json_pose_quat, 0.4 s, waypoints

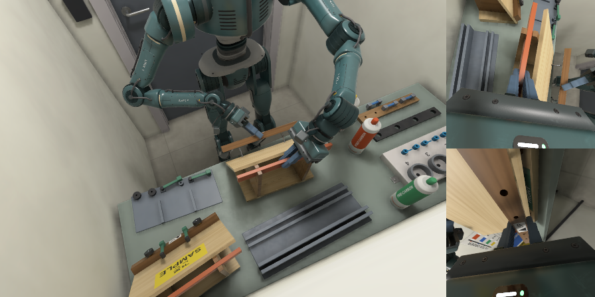R 393 -77 84, 72 51 -48, -57 3 -82, 25. L 578 -84 194, -4 -58 -81, -100 6 1, 9. Base. Camera 839 -321 842, -51 12 -86, 38 92 -10
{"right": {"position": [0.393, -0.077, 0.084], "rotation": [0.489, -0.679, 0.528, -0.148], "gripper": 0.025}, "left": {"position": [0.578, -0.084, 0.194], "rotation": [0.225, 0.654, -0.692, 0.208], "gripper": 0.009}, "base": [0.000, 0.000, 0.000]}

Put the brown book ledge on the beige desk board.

{"right": {"position": [0.403, -0.078, 0.077], "rotation": [0.489, -0.678, 0.528, -0.149], "gripper": 0.000}, "left": {"position": [0.579, -0.084, 0.193], "gripper": 0.000}}
